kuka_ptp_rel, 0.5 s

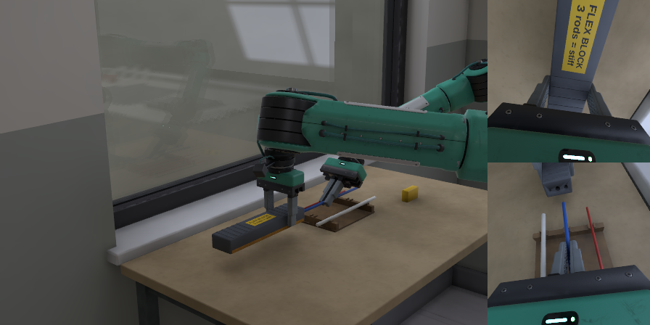R joints 91 29 -114 83 -29 33 -77, 659 -5 50, 2 79 -61, 100 -2 1, 6. L joints 99 33 -112 87 98 -73 140, 656 186 62, 0 0 -100, 100 -2 0, 58. Torso joints 533. Base. Camera -266 1308 626, 65 -70 -28, -74 -67 -3

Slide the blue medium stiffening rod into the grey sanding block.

R: PTP_REL {A1 1.37, A2 -1.76, A3 -0.25, A4 -1.10, A5 0.54, A6 0.18, A7 2.06}
R: GRIP(0.5)
L: PTP_REL {A1 -0.05, A2 -0.03, A3 -0.03, A4 0.02, A5 -0.06, A6 0.05, A7 0.06}
L: GRIP(47.7)
SET_torso({t1 0.9})
